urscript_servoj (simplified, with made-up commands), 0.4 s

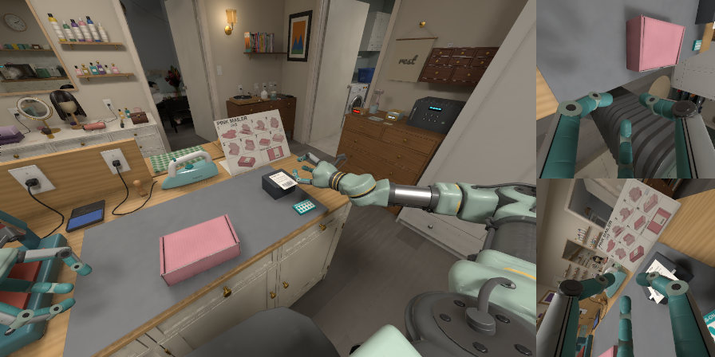R joints 62 87 -77 123 -1 -33 -76, 556 -410 1065, 97 14 -18, -18 -2 -98, 35, tips 0 -26 147, 22 13 147, -22 13 146. L joints 103 67 -97 114 -81 80 -42, 420 226 1044, 0 -57 -82, 49 -71 50, 44, tips 0 30 147, 26 -15 147, -26 -15 147. Torso joints 363. Base. Head -27 35. Camera 103 -41 1415, 73 -37 -58, -45 -89 0
right: servoj([1.0817, 1.5130, -1.3403, 2.1385, -0.0250, -0.5688, -1.3249])
right: rq_move(192)
right: set_thumb([0.000, -0.026, 0.147])
right: set_index([0.022, 0.013, 0.147])
right: set_middle([-0.022, 0.013, 0.146])
left: servoj([1.8025, 1.1774, -1.6922, 1.9897, -1.4112, 1.4015, -0.7277])
left: rq_move(176)
left: set_thumb([0.000, 0.030, 0.147])
left: set_index([0.026, -0.015, 0.147])
left: set_middle([-0.026, -0.015, 0.147])
set_torso([0.363])
set_base([0.000, 0.000, 0.0000])
set_head([-0.4722, 0.6110])

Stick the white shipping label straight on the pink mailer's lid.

right: servoj([1.0359, 1.4988, -1.3481, 2.1247, -0.1336, -0.5788, -1.2342])
right: rq_move(191)
right: set_middle([-0.022, 0.013, 0.147])
left: rq_move(175)
set_base([0.000, 0.000, 0.0002])
